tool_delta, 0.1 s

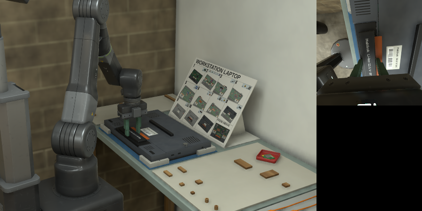R -98 773 1815, 0 100 0, 86 0 51, 40. Base. Camera 827, 0 34 94, 100 -1 0

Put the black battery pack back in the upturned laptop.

R500500496500500500461 B500500500
